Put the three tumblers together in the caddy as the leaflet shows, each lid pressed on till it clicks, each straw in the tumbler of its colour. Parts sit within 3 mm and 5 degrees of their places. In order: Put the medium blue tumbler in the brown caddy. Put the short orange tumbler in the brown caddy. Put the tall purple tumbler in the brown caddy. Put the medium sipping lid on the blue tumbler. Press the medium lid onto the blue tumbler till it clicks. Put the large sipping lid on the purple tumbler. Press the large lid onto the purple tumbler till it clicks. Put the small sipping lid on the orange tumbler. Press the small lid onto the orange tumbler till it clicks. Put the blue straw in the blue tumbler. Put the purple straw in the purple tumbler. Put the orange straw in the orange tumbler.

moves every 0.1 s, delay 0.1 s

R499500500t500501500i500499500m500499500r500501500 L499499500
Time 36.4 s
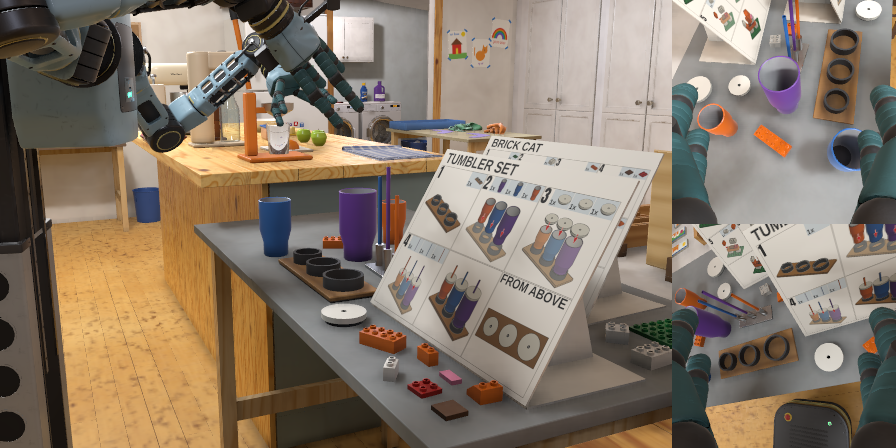C512 R502497501559568544519541411112t519434631i519566631m481566631r481434631e419474421 L483510633552562442419513442112t519566631i519434631m481434631r481566631e393521660

R500502506500499499500t500512500i500488500m500488500r500512500 L497496504500496501500
R501506517499496499500 L495491510499490503500
R503512532498492498500t500505500i500496500m500496500r500504500 L492487515499484505500
R505517545497488497500t500509501i500485502m500485502r500515502 L492486517499481507500
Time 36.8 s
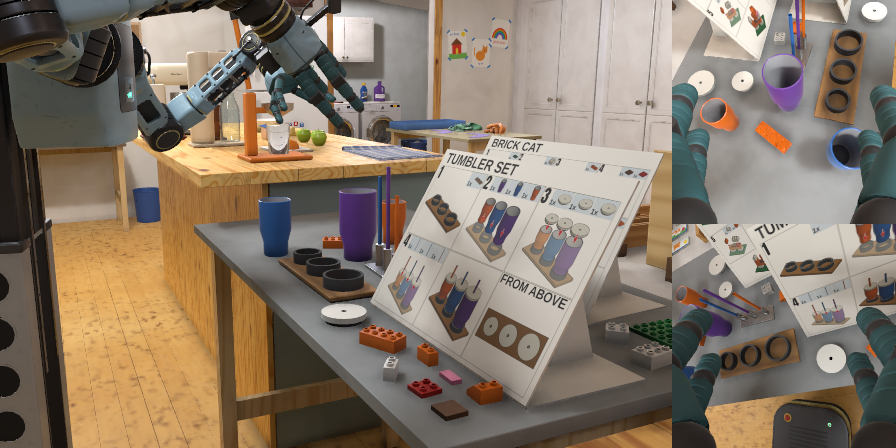C512 R502499506557568546524540411094t519445631i519556632m481556632r481444632e424476422 L482507636556564446425510435112t519566631i519434631m481434631r481566631e392520661

R506521555497485496500t500502500i500497500m500497500r500503500 L492486517499479507500
R505523559497483495500t500511501i500483501m500483501r500517501 L492486517499479508500
R502524561496481495500t500498500i500504499m500504499r500496499 L492485517498480507500
R500523560496480495500t500509500i500488500m500488500r500512500 L492484517499481507500
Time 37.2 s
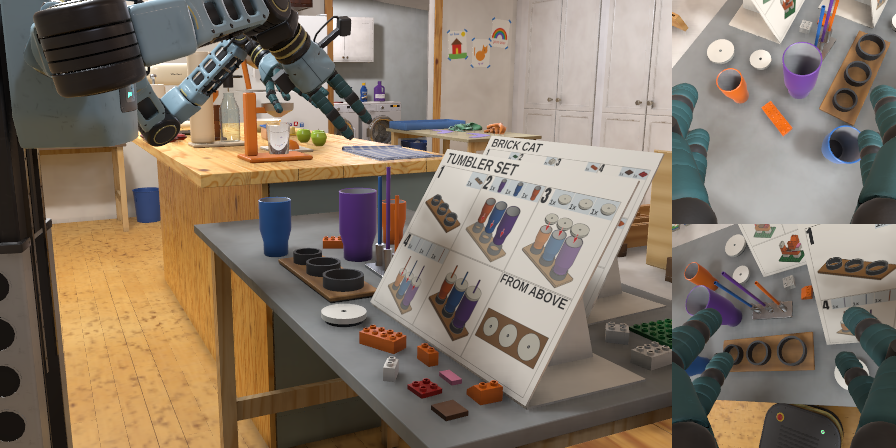C512 R505507526551568553542534416077t519452632i519545633m481545633r481455633e443487430 L480503642561568460443503418112t519566631i519434631m481434631r481566631e389516663

R498523559496479495500t500495498i500508498m500508498r500492498 L493487513499486505500
R497523558496478494500e537521536 L495492508500492502500
R494523556496478494500t500493499
R492523554496478494500 L499499500500499500500
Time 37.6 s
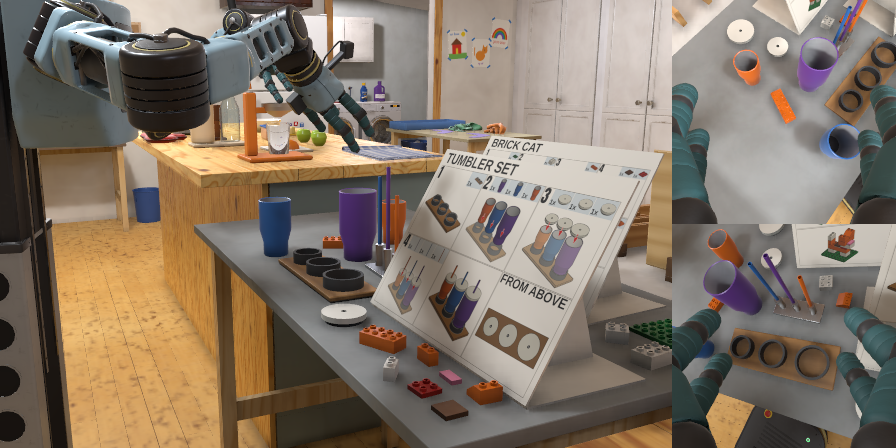C512 R504515547540568561564527428087t519448631i519551631m481551631r481449631e457495442 L478499646563571468454500411112t519566631i519434631m481434631r481566631e388513665

R489522552496479494500 L499500499
R486522550496479494500
R483522549496478494500
R479522548496478495500
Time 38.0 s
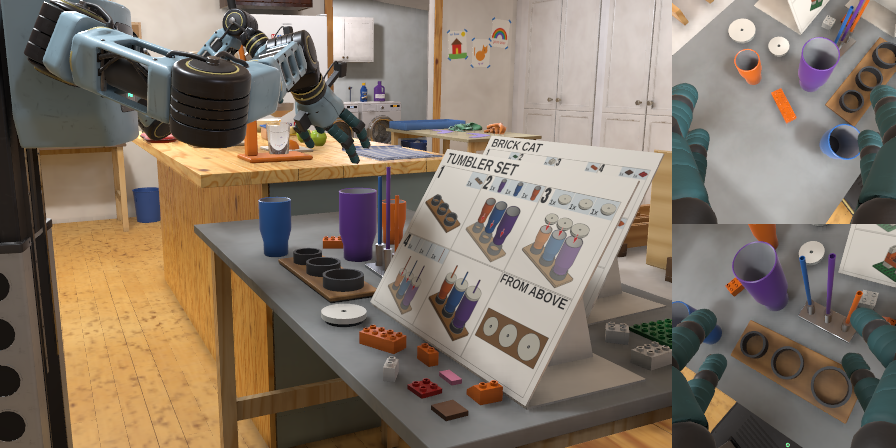C512 R500523565528569566582518446090t519447631i519553631m481553631r481447631e465500456 L478500646563571468454500411112t519566631i519434631m481434631r481566631e388513665

R476522548496478495500
R473522547496478495500
R470522547496478494500
R468523547496479494500
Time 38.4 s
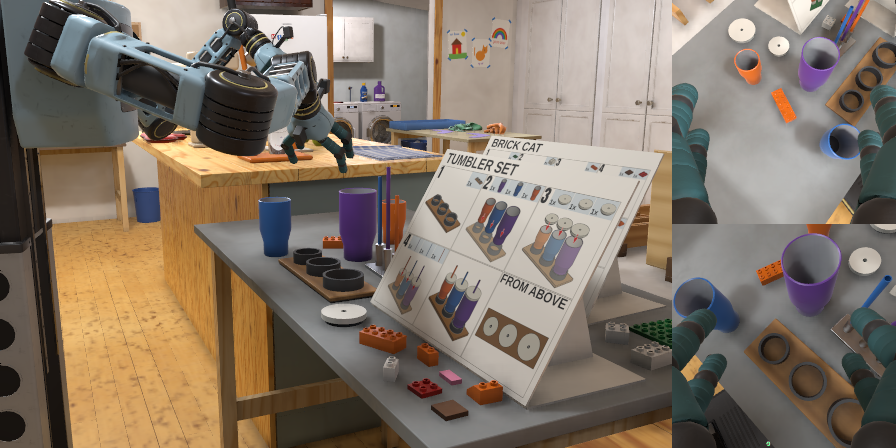C512 R491531582515572568594511469090t519447631i519553631m481553631r481447631e470503470 L478500646563571468454500411112t519566631i519434631m481434631r481566631e388513665

R465523547496479494500
R462524547496480495500
R460523546496481495500
R460523545497483496500
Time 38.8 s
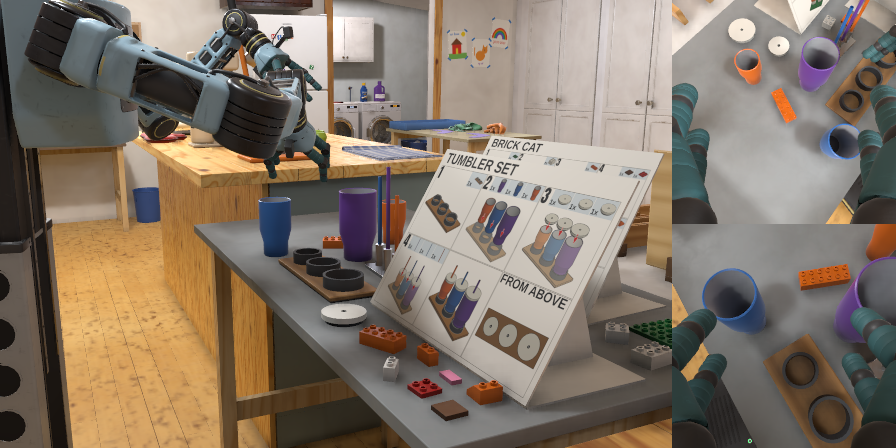C512 R478539599503575566600504492090t519447631i519553631m481553631r481447631e472506486 L478500646563571468454500411112t519566631i519434631m481434631r481566631e388513665

R464519538498486497500
R470515530498489497500
R480510518499493498500
hold
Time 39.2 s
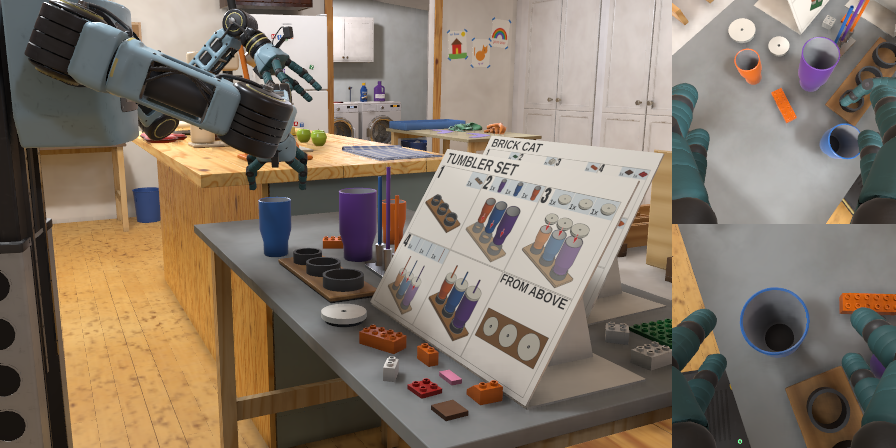C512 R467546611496577564600500506090t519447631i519553631m481553631r481447631e471507499 L478500646563571468454500411112t519566631i519434631m481434631r481566631e388513665

R496501502
hold
hold
hold
hold
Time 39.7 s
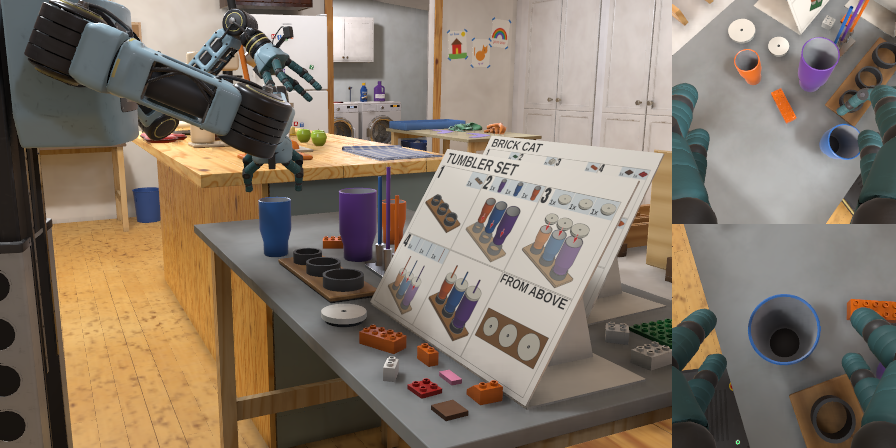C512 R466546612495577564600500507090t519447631i519553631m481553631r481447631e470507500 L478500646563571468454500411112t519566631i519434631m481434631r481566631e388513665

hold
R499499498 L498498498
hold
R499499498
L499499498
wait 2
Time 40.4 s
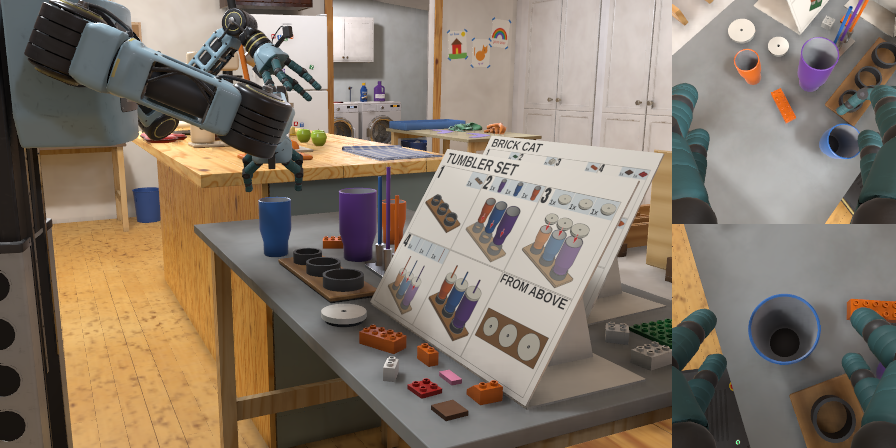C512 R466546612495577564600500507090t519447631i519553631m481553631r481447631e471507500 L478499646563571468454500411112t519566631i519434631m481434631r481566631e388513665

R499511501
R499522504
R498533508
R498537509
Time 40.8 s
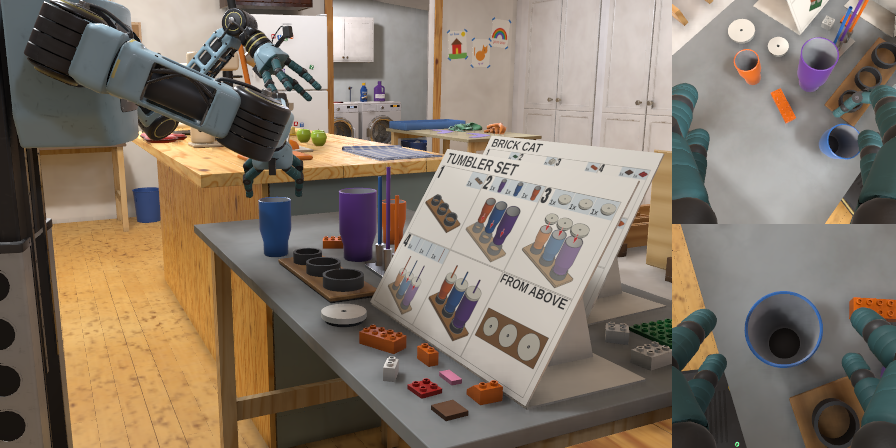C512 R466552613495577564600500507090t519447631i519553631m481553631r481447631e469510501 L478499646563571468454500411112t519566631i519434631m481434631r481566631e388513665

R498534509
R498528506
R499516503
R499507500
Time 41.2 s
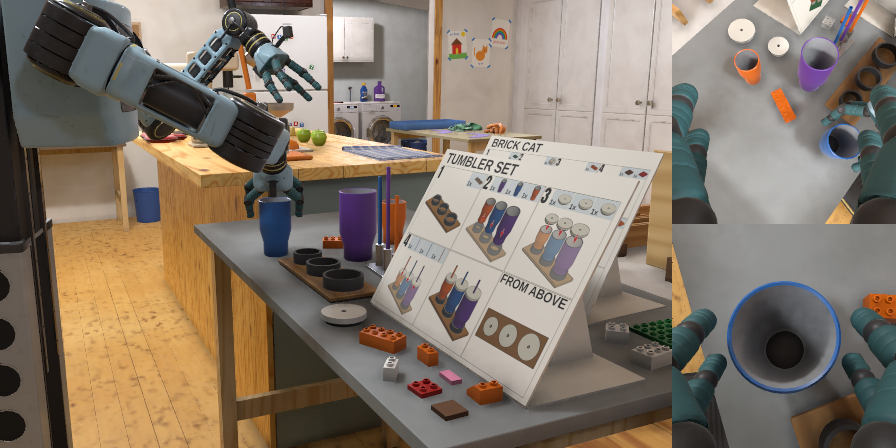C512 R466563616495577564600500507090t519447631i519553631m481553631r481447631e466514504 L478499646563571468454500411112t519566631i519434631m481434631r481566631e388513665

hold
hold
hold
R499501500t500505500i500495500m500495500r500505500
R499501501
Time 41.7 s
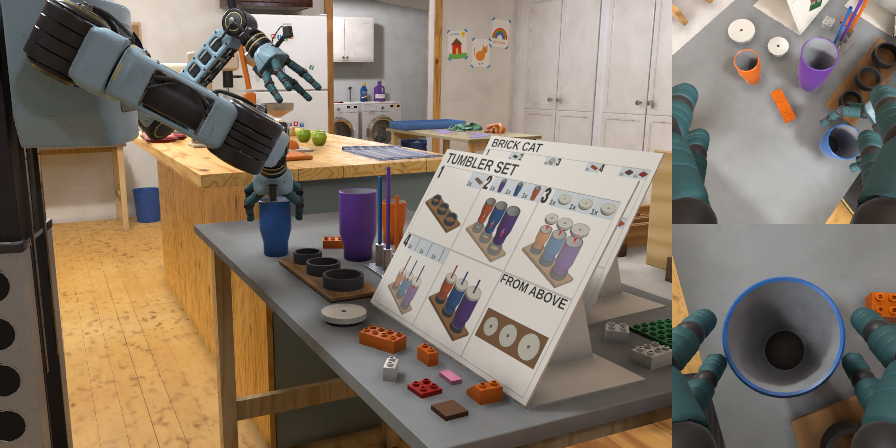C512 R466563616495577564600500507088t519448631i519552631m481552631r481448631e466514504 L478499646563571468454500411112t519566631i519434631m481434631r481566631e388513665

R499501501t500505500i500495500m500495500r500505500
Rt500505500i500495500m500495500r500505500
Rt500505500i500495500m500495500r500505500
Rt500505500i500495500m500495500r500505500
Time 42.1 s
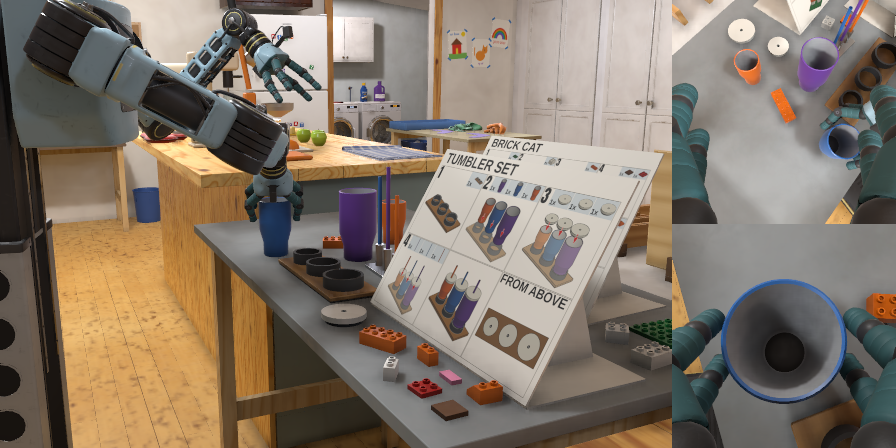C512 R466564617495577564600500507075t519455631i519546631m481546631r481454631e466514505 L478499646563571468454500411112t519566631i519434631m481434631r481566631e388513665

Rt500505500i500495500m500495500r500505500
Rt500505500i500495500m500495500r500505500
Rt500505500i500495500m500495500r500505500
Rt500505500i500495500m500495500r500505500
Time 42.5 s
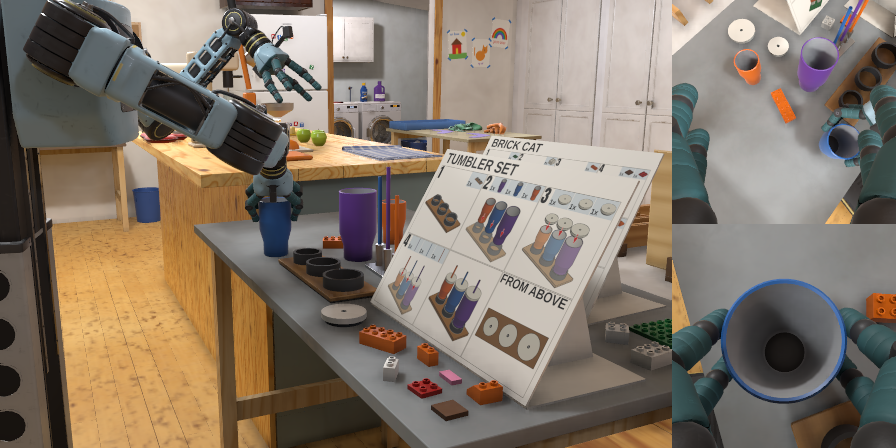C512 R466564617495577564600500507063t519461631i519541631m481540631r481460631e466514505 L478499646563571468454500411112t519566631i519434631m481434631r481566631e388513665

Rt500500501i500499500m500495500r500501500
Rt500504500i500494500m500494500r500506500
Rt500509499i500487499m500487499r500513499
Rt500513498i500481498m500482498r500519498
R499493499
R499486498m500482498
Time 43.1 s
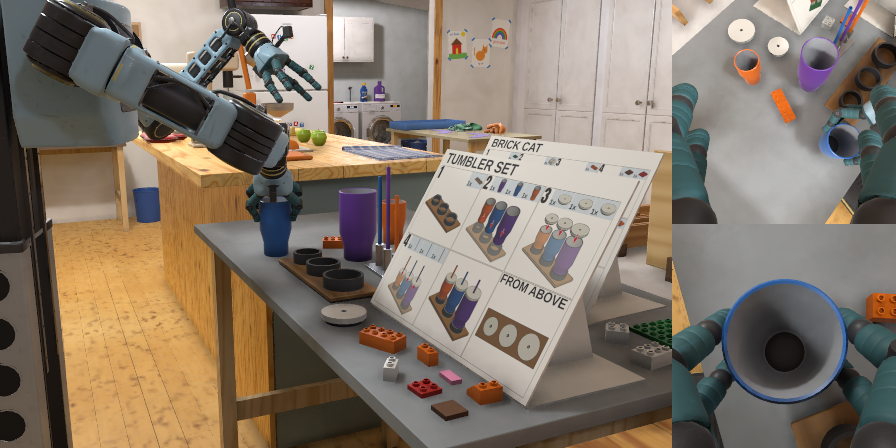C512 R466563617495577564600500507060t519463631i519539631m481539631r481462631e466514505 L478499646563571468454500411112t519566631i519434631m481434631r481566631e388513665

R500474496500502500500
R502466493500504500500r500516498
R508463484500507500500
R514465473500508500500
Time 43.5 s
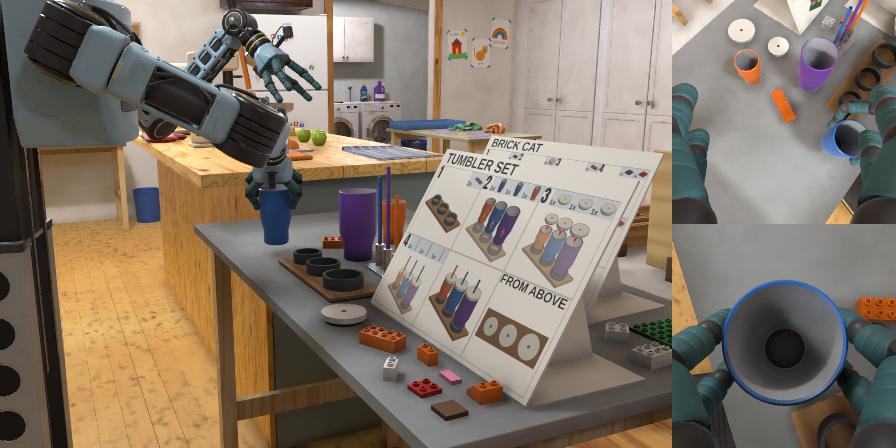C512 R467553615498577564600500503060t519463631i519539631m481539631r481462631e469510502 L478499646563571468454500411112t519566631i519434631m481434631r481566631e388513665

R521470461499510500500
R526475453499512500500
R529482448499513500500
R530489446499513500500
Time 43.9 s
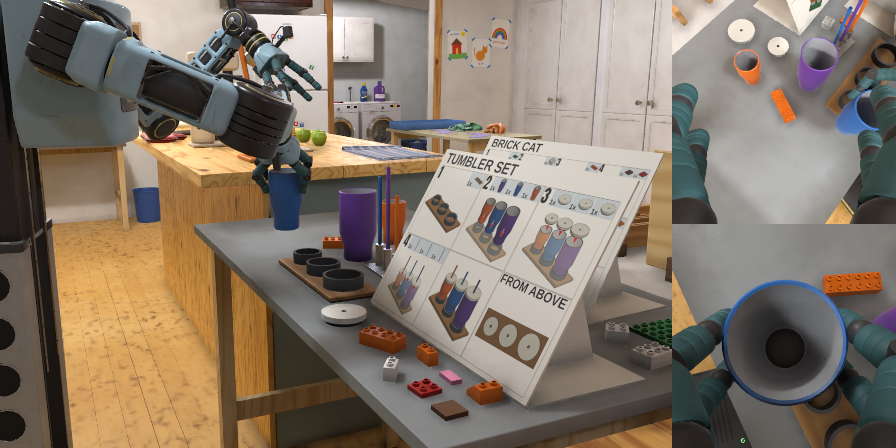C512 R476544600507577563599500490060t519463631i519539631m481539631r481462631e472506488 L478499646563571468454500411112t519566631i519434631m481434631r481566631e388513665

R530499445499513500500
R530508445499513500500
R529515447499513500500
R527519451499511501500
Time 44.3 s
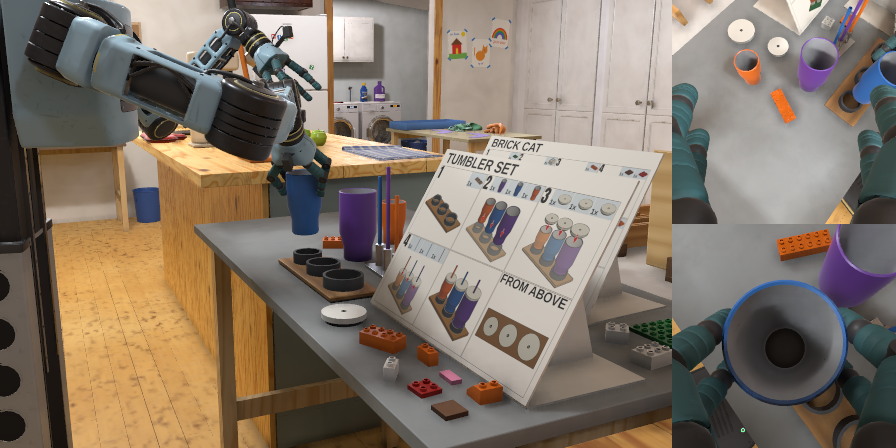C512 R486546581516577561597500474060t519463631i519539631m481539631r481462631e470506472 L478499646563571468454500411112t519566631i519434631m481434631r481566631e388513665

R522518460499508500500
R516515469499506500500
R509509481
hold
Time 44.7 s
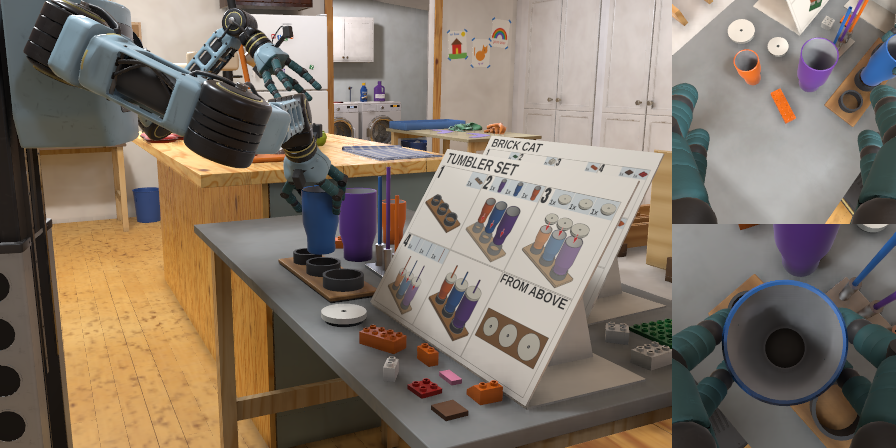C512 R493551570521578559594500466060t519463631i519539631m481539631r481462631e466506462 L478499646563571468454500411112t519566631i519434631m481434631r481566631e388513665

hold
hold
R499505500499500500500
R499511501498500501500
R499514501497500501500
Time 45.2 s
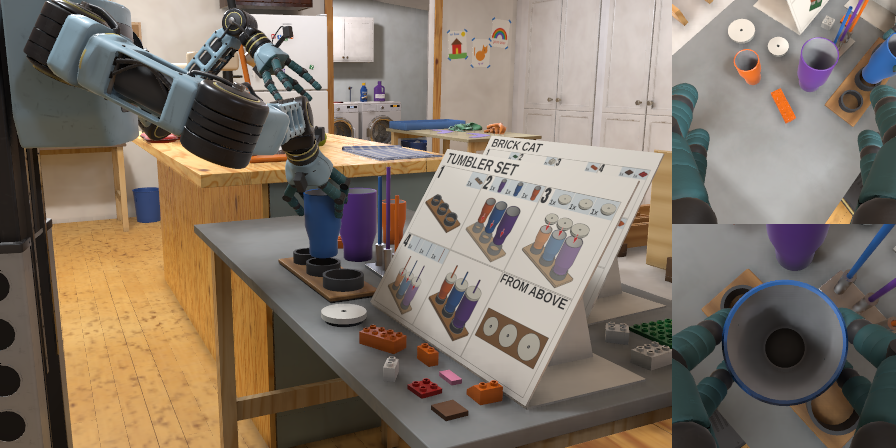C512 R494552569521578558594500466060t519463631i519539631m481539631r481462631e466507463 L478499646563571468454500411112t519566631i519434631m481434631r481566631e388513665

R499513500
R499512499
R499512499
R499511499500500500500
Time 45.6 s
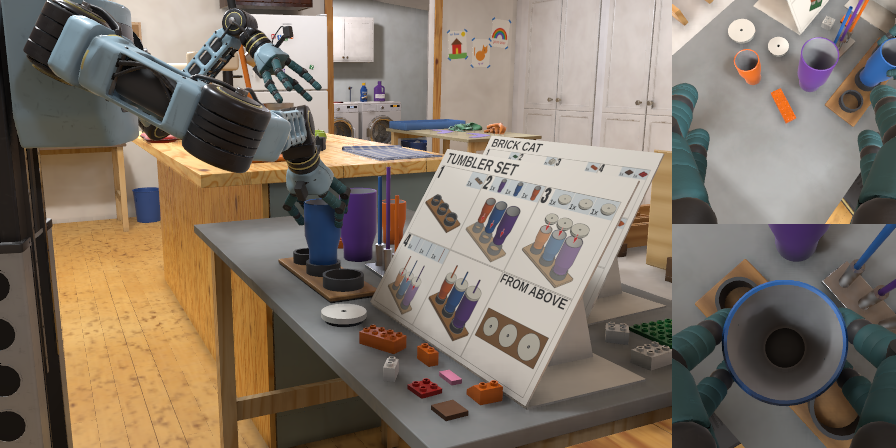C512 R494558570521580556594500466060t519463631i519539631m481539631r481462631e466508464 L478499646563571468454500411112t519566631i519434631m481434631r481566631e388513665

R499510499
hold
R499503499
hold
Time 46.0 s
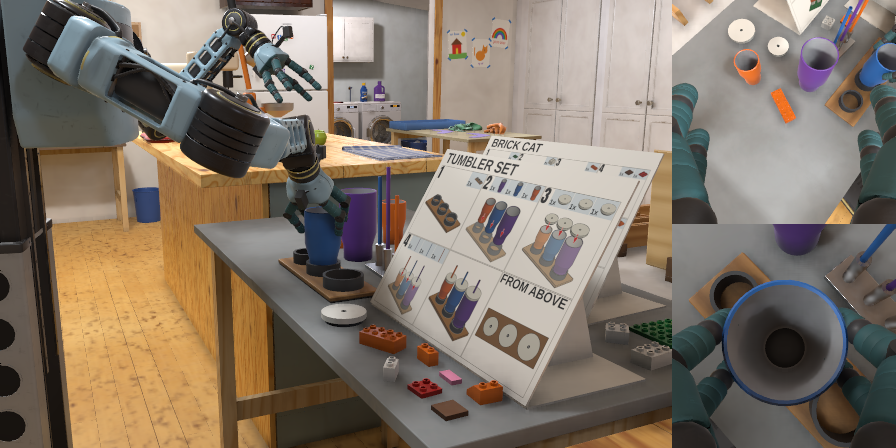C512 R494561570520580556594500466060t519463631i519539631m481539631r481462631e465509464 L478499646563571468454500411112t519566631i519434631m481434631r481566631e388513665

hold
Rt500505499i500491499m500491499r500508499 L506507498500499500500t500488500i500512500m500512500r500488500
R499500499t500499500i500499500m500499500r500499500 L514515498500498500500
Rt500498500i500502500m500502500r500498500 L524527497500495500500t500489500i500511500m500511500r500489500
R500499499t500496500i500504500m500504500r500496500 L531534497500493499500t500493500i500507500m500507500r500493500e507510494
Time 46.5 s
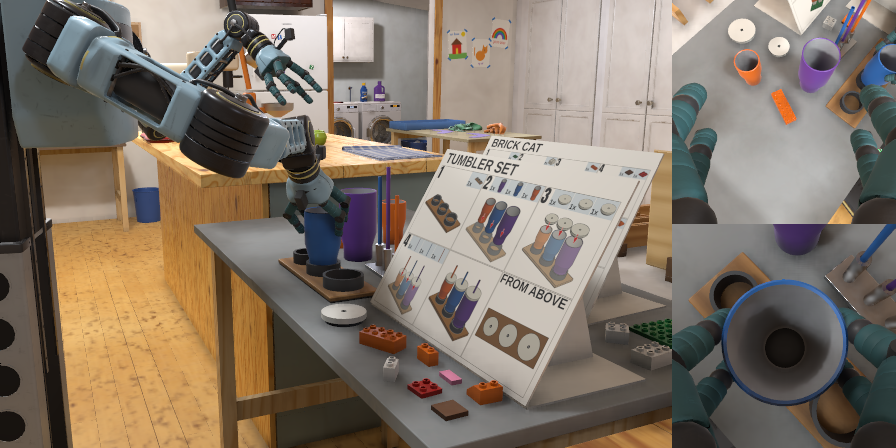C512 R494561570520580556594500466062t519461631i519540631m481540631r481461631e466509464 L481503646563571468456500410095t519555631i519444631m481444631r481556631e389514665

Rt500490500i500510500m500510500r500490500 L537540496500490498500t500491501i500513502m500513502r500487502e510513492
R499498498t500489500i500512500m500511500r500489500 L539542496500489498500t500497500i500503500m500503500r500497500e513514490
R498491497t500493500i500507500m500507500r500493500 L540543495500488498500t500499499i500502499m500502499r500498499e515514489
R498481494 L540543495500487498500t500490499i500515499m500515499r500485499e518515487
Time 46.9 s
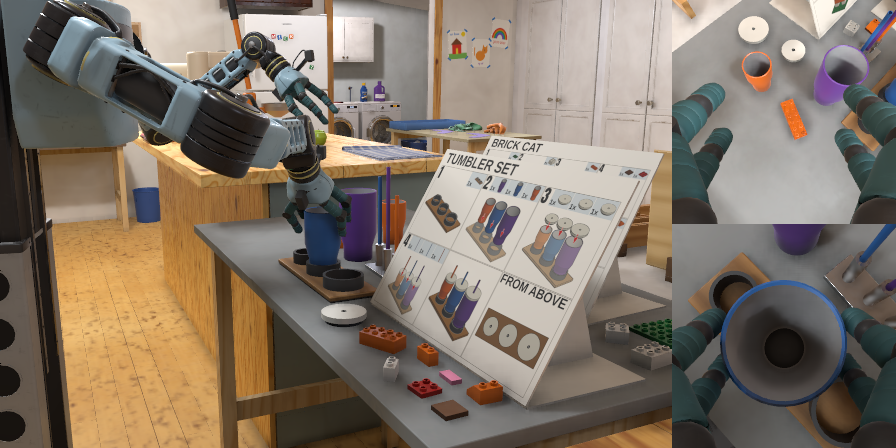C512 R494560570520580556594500466082t519451631i519550631m481549631r481452631e466509464 L494517645567570475466499406079t519548632i519452632m481452632r481548632e393518662

R498470491500501500500 L540544495500487498500t500500499i500500499m500500499r500500499e520517484
R500462488500503500500 L540544495501487498500t500502500e523518481
R506456482500506500500 L540544495501487498500e525519478
R513453477500508500500 L540543495501487498500
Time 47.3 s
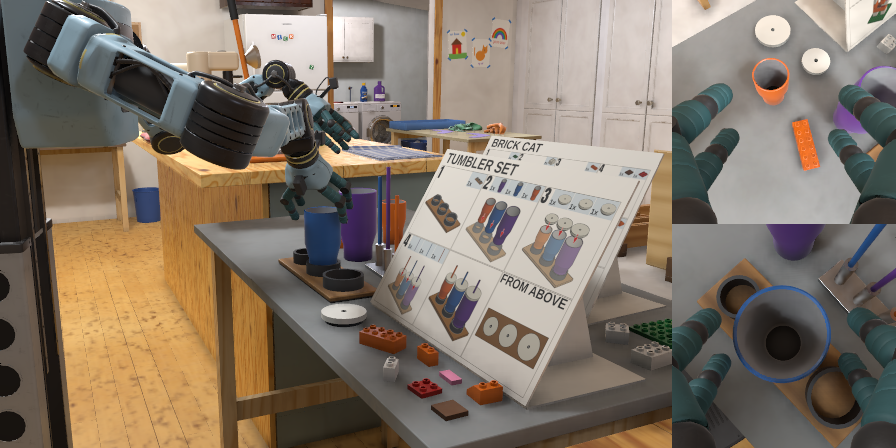C512 R493550567522580556593500464084t519450631i519551631m481550631r481450631e466504460 L509532644571569485480500402076t519547631i519454631m481454631r481546631e401524656

R521452471500509500500 L539542495500488498500
R528454468500510500500 L537540496500490499500
R533457465500511500500 L530533496500493499500
R536460464500512500500 L523525497501495499500
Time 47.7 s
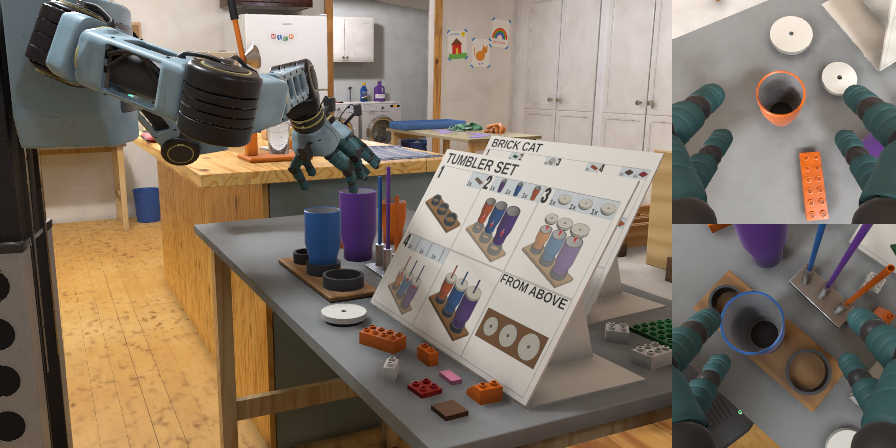C512 R501534557528580553589500454084t519450631i519551631m481550631r481450631e465496454 L523547643572569494493499400079t519548631i519452631m481452631r481548631e410528648

R537462463500512500500 L513514498
R537463463500512500500 L505506499501498499500
R537463463500512500500
R537463463500512500500
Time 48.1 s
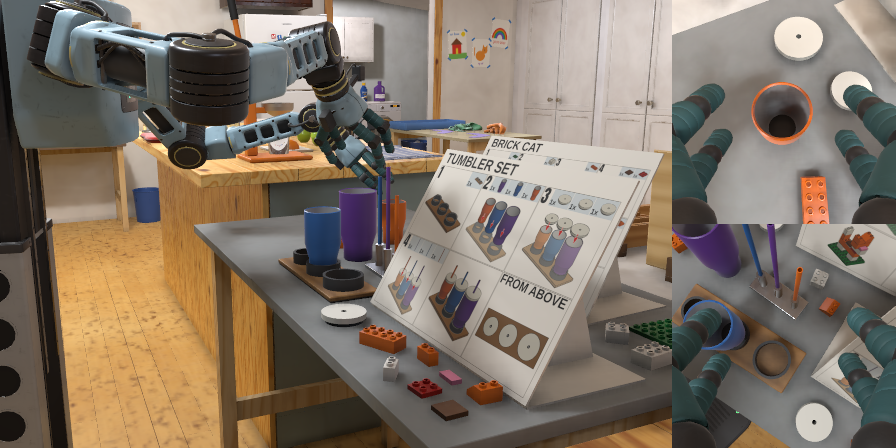C512 R515521544535580549581500442084t519450631i519551631m481550631r481450631e463491449 L528552643573568497496500400079t519548631i519452631m481452631r481548631e412529646

R537464464500511500500
R535467466499509500500
R529472472500507499500
R521478478500505499500
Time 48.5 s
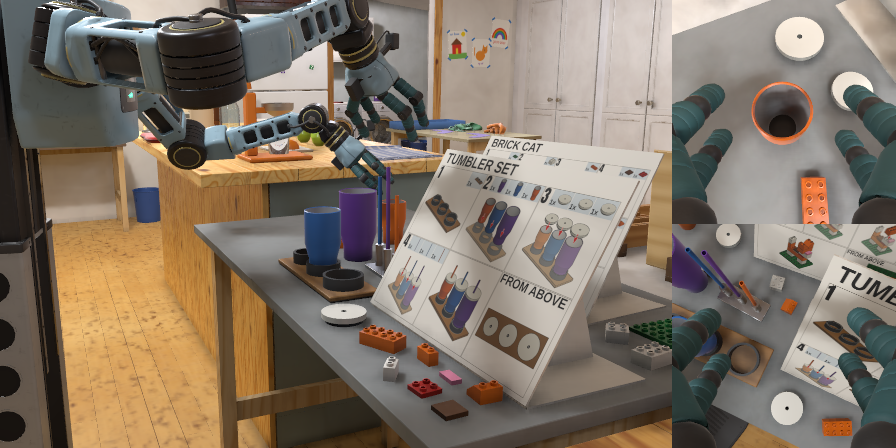C512 R528509532540580544574501432084t519450631i519551631m481550631r481450631e463486448 L528552643573568498497500400079t519548631i519452631m481452631r481548631e412529646

R512487487
hold
hold
R499499500
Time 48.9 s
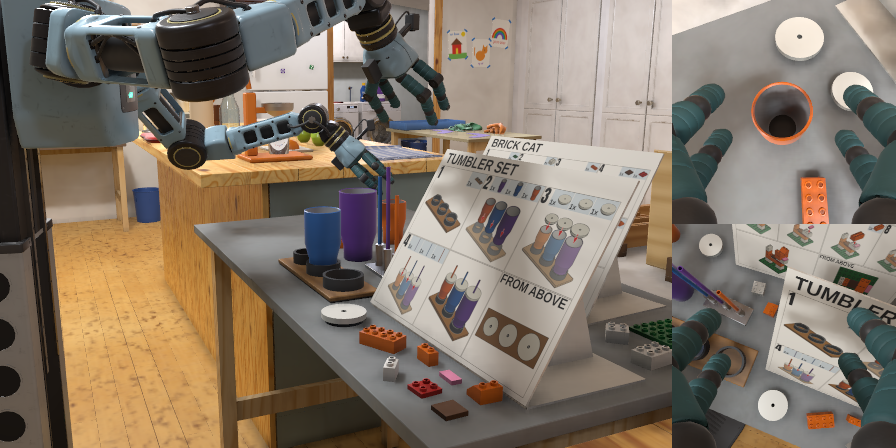C512 R533505527542580543571500430084t519450631i519551631m481550631r481450631e463485447 L528552643573568498497500400079t519548631i519452631m481452631r481548631e412529646

hold
hold
hold
R498500500 L499499500
L499499501
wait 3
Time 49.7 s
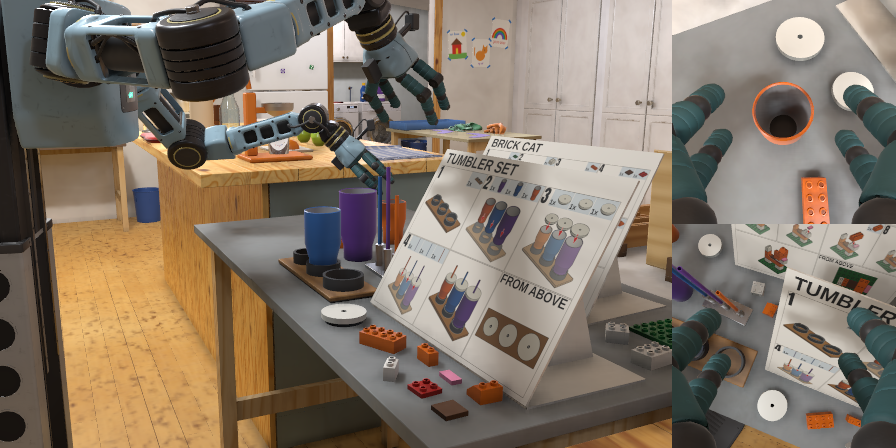C512 R532505527542580543571500430084t519450631i519551631m481550631r481450631e463485447 L528552643573568498497500400079t519548631i519452631m481452631r481548631e412529646

R499499500 L502510500
L506522500
L509534500e507506487
L510538499
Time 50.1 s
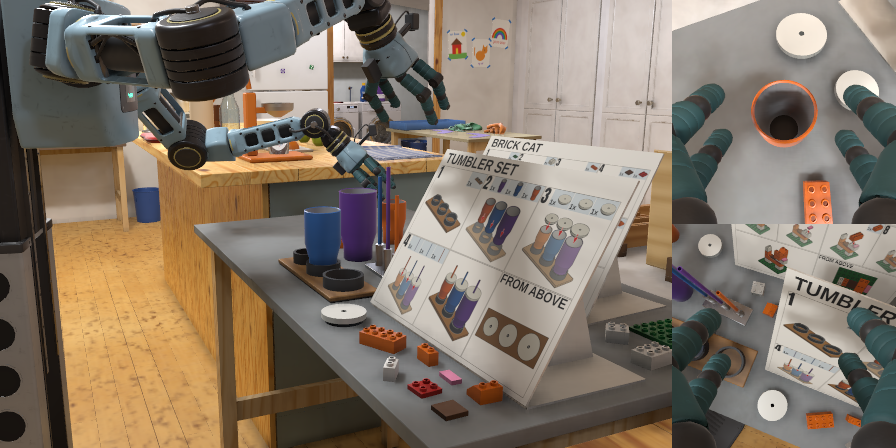C512 R532505527542580543571500430084t519450631i519551631m481550631r481450631e463485447 L530558643573568498497500400079t519548631i519452631m481452631r481548631e413530644

L508535499
L506528499
L503517500
hold
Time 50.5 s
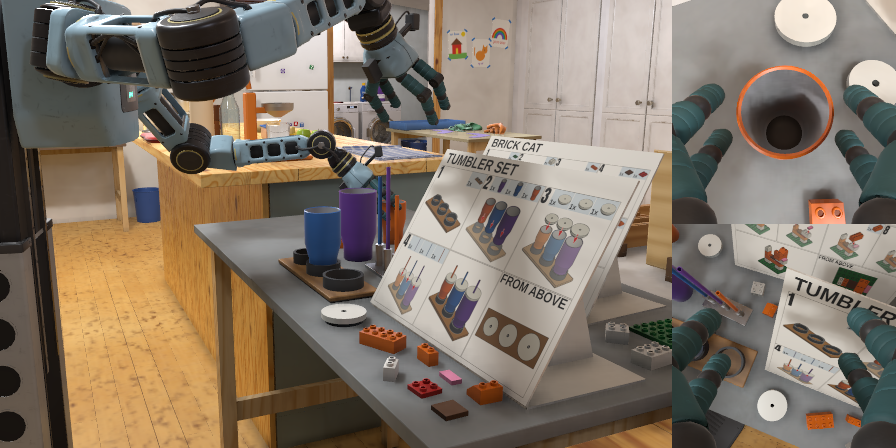C512 R532505527542580543571500430084t519450631i519551631m481550631r481450631e463485447 L533569643573568498497500400079t519548631i519452631m481452631r481548631e415531641

hold
hold
L499500499t500495500i500505500m500505500r500495500
L500501499
Lt500495500i500505500m500505500r500495500
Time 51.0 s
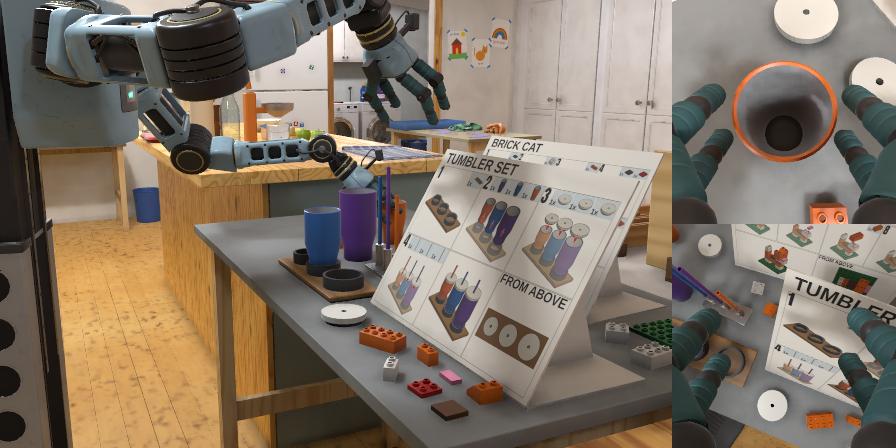C512 R532505527542580543571500430084t519450631i519551631m481550631r481450631e463485447 L533570643573568498497500400073t519544631i519455631m481455631r481545631e416531640

Lt500495500i500505500m500505500r500495500
L499500500t500495500i500505500m500505500r500495500
Lt500495500i500505500m500505500r500495500
Lt500495500i500505500m500505500r500495500
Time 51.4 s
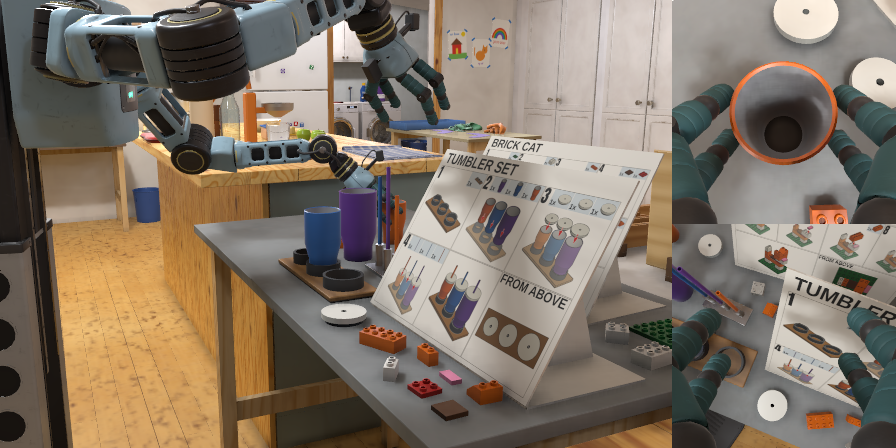C512 R532505527542580543571500430084t519450631i519551631m481550631r481450631e463485447 L533570643573568498497500400062t519538631i519460631m481460631r481540631e416531640

Lt500495500i500505500m500505500r500495500
Lt500495500i500505500m500505500r500495500
Lt500495500i500505500m500505500r500495500
Lt500501500i500501500m500501500r500495500
Lt500497500i500505500m500505500
